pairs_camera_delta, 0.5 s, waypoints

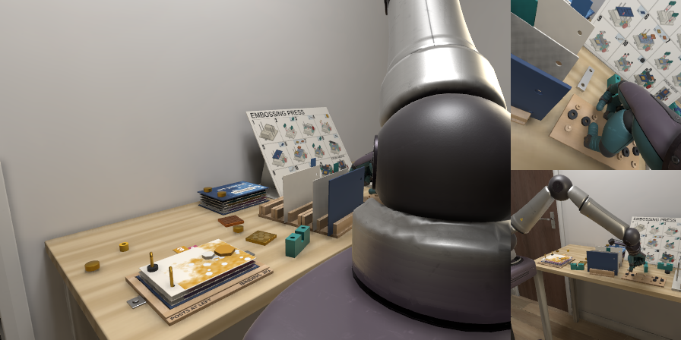R 301 66 894, 3 98 21, -67 -14 73, 13, tips 18 27 107, 18 67 108, 6 43 74, -10 40 66, -21 39 60. Base. Camera 298, -3 -98 -21

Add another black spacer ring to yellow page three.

position x=+1 y=+31 z=+6 grip=-1 index index_x=+0 index_y=+0 index_z=+0 middle middle_x=+0 middle_y=+0 middle_z=+0 little little_x=+0 little_y=+0 little_z=+0 | base forward=+0 left=+0 turn_left=+0.0
